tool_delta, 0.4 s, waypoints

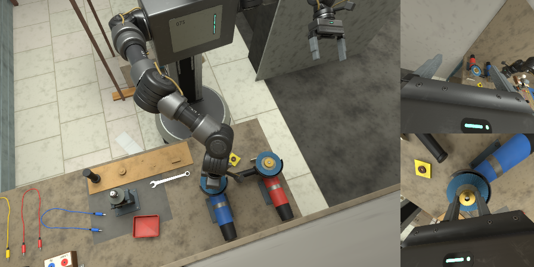R 41 950 246, 0 100 0, -13 0 -99, 35. L 429 684 595, 11 37 -92, -92 -31 -23, 110. Base. Camera 1873, -1 91 42, 100 1 0

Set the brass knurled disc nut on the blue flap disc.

R500501504500500546484 L500500500 B500500500
